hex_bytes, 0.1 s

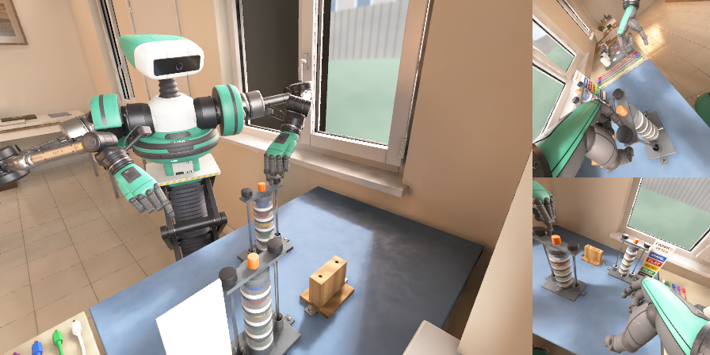R -288 349 616, 25 94 22, 68 -1 -74, 49, tips 15 3 124, 15 90 125, 6 44 75, -10 40 66, -22 39 59. L 16 330 739, 0 100 0, 60 0 80, 25, tips 15 -19 124, 15 -74 126, 7 -43 74, -10 -40 66, -22 -40 59. Base. Camera 583, -2 41 91, 100 5 0

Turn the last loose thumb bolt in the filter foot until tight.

8008008008008008007E48008008008008008008008008008008008008008008008087FE7FA8087FD5A3BF7800800800800800800800800800800800800800800800800800800
